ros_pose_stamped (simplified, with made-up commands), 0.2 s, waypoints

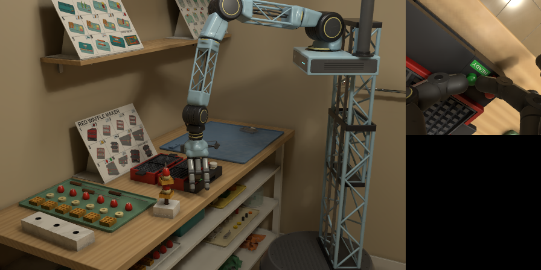R 641 330 54, -1 -1 -100, -15 99 0, 8, tips 0 -19 158, 30 94 176, 0 12 160, -30 94 176. Camera 612 2224 825, 0 -96 -29, -100 0 0
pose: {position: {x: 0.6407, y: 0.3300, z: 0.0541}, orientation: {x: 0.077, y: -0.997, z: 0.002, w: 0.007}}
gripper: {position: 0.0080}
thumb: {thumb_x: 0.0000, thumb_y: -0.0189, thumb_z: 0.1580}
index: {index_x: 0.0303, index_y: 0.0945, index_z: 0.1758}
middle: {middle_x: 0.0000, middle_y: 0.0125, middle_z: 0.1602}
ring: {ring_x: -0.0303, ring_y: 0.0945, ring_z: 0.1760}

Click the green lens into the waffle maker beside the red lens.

pose: {position: {x: 0.6408, y: 0.3302, z: 0.0539}, orientation: {x: 0.077, y: -0.997, z: 0.001, w: 0.007}}
gripper: {position: 0.0000}
thumb: {thumb_x: 0.0000, thumb_y: -0.0173, thumb_z: 0.1570}
index: {index_x: 0.0303, index_y: 0.0945, index_z: 0.1757}
middle: {middle_x: 0.0000, middle_y: 0.0095, middle_z: 0.1593}
ring: {ring_x: -0.0303, ring_y: 0.0952, ring_z: 0.1760}
